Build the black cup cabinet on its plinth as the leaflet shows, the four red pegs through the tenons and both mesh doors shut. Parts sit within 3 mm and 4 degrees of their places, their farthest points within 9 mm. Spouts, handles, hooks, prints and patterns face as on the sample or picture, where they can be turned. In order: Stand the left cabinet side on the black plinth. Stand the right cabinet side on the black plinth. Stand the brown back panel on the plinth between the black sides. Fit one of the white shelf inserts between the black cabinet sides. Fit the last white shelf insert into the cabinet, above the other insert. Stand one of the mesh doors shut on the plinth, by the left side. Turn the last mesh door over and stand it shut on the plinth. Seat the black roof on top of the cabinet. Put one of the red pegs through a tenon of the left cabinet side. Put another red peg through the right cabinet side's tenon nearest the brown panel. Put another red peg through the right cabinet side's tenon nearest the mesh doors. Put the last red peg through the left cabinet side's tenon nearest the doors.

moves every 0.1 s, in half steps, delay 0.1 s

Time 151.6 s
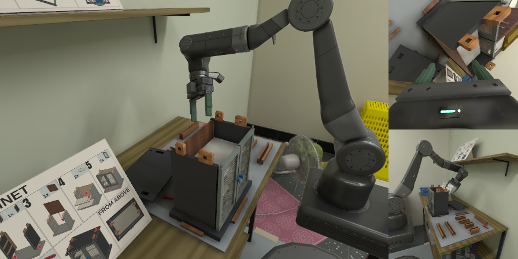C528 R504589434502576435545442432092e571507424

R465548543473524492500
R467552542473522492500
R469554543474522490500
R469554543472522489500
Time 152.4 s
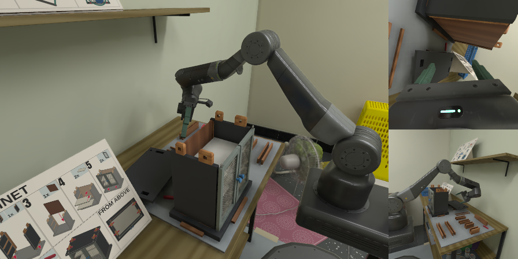C528 R489611453486546412515413452092e555533449

R468552540474524490500
R469550534474522490500
R470548528473522492500
R475540517475520493500
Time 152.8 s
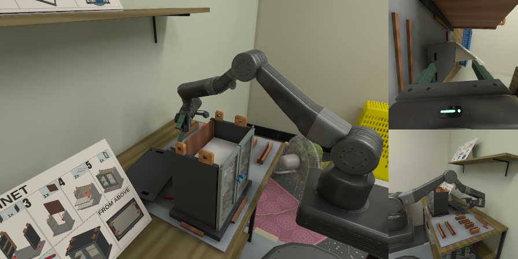C528 R481625462471526408500404473092e550554463

R479530502481514493500
R485518493490510498500
R494508493
hold
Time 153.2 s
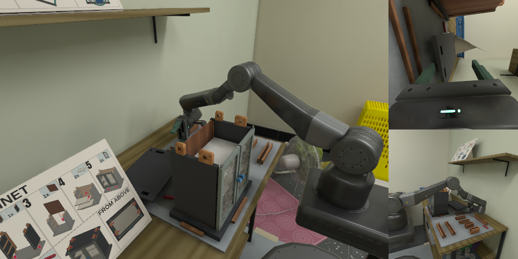C528 R476631463463516409494401485092e548560465

R501498498500500500500
hold
R500500491
R495502478
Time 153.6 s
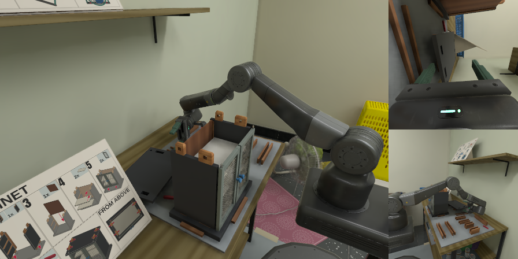C528 R476631463463516409494401485092e548560465

R490506465501500498500
R486508458
R485506460500500500500
R487504465
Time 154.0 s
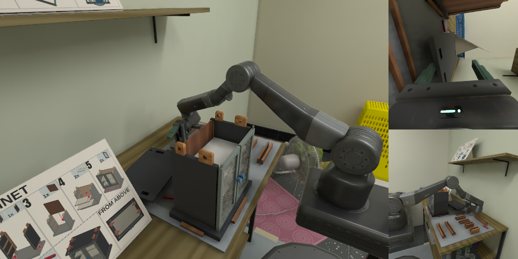C528 R473633455463516409493401485092e546559461

R493504477
R499500488
hold
hold
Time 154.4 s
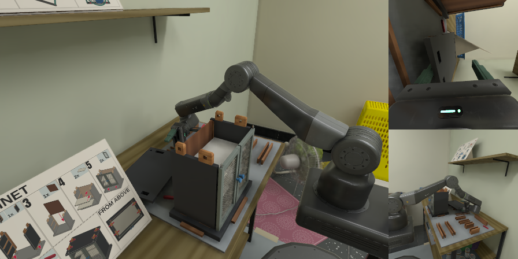C528 R472633452463516409494401485092e545558459

R501500498500500500460
R501500498500500500460
R501500498500500500460
hold
R503498499500500500460
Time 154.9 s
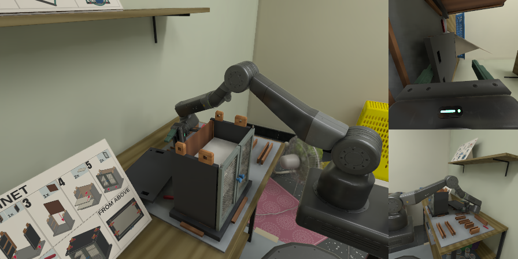C528 R472634452463516409494401485076e545558459

R503496499500500500460
R501498498500500500460
R501498498500500500460
R501498498500500500461
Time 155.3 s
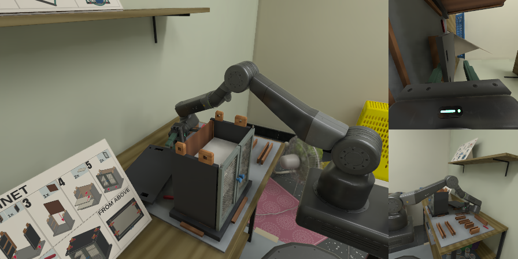C528 R472634452463516409493401485039e545558460

hold
hold
hold
hold
